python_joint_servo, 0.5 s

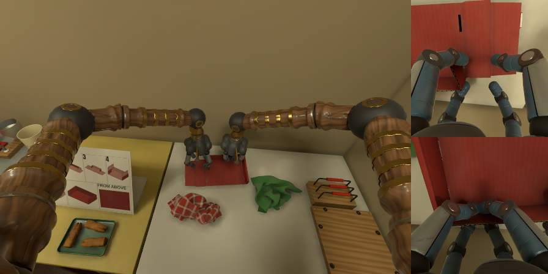R joints 23 87 -119 85 81 -57 19, 750 -83 65, 14 1 -99, 66 74 10, 1, tips 0 -10 178, 10 -1 178, 0 11 177, -11 1 178. L joints 28 80 -110 86 81 -68 21, 714 84 69, 0 -2 -100, -77 64 -2, 62, tips 0 41 179, 41 1 179, 0 -41 179, -41 0 179. Torso joints 478. Base. Camera 120 7 863, 69 5 -72, 8 -100 0
right.servo_j([0.409, 1.519, -2.084, 1.488, 1.408, -0.988, 0.335])
right.gripper.move(0.001)
right.move_thumb(0.000, -0.010, 0.178)
right.move_index(0.010, -0.001, 0.178)
right.move_middle(0.000, 0.011, 0.177)
right.move_ring(-0.011, 0.001, 0.178)
left.servo_j([0.482, 1.395, -1.914, 1.495, 1.413, -1.196, 0.372])
left.gripper.move(0.062)
left.move_thumb(0.000, 0.041, 0.179)
left.move_index(0.041, 0.001, 0.179)
left.move_middle(0.000, -0.041, 0.179)
left.move_ring(-0.041, 0.000, 0.179)
torso.move(0.478)
base.move(0.000, 0.000, 0.000)

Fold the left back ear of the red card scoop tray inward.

right.servo_j([0.411, 1.519, -2.083, 1.489, 1.410, -0.987, 0.335])
right.gripper.move(0.000)
right.move_thumb(0.000, 0.018, 0.157)
right.move_index(-0.035, 0.003, 0.133)
right.move_middle(0.003, -0.024, 0.149)
right.move_ring(0.027, -0.011, 0.147)
left.servo_j([0.449, 1.362, -1.843, 1.384, 1.461, -1.158, 0.271])
left.move_thumb(0.000, 0.040, 0.179)
left.move_index(0.042, -0.001, 0.179)
